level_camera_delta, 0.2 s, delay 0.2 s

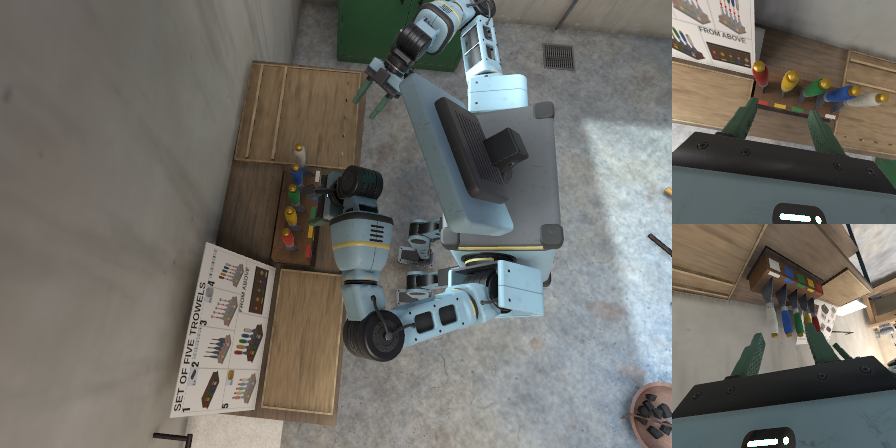R 103 974 663, -56 65 -52, 68 0 -73, 56. L -32 959 352, -50 87 5, 10 0 99, 70. Base. Camera 1282, 2 95 31, 100 -2 0

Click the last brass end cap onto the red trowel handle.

done
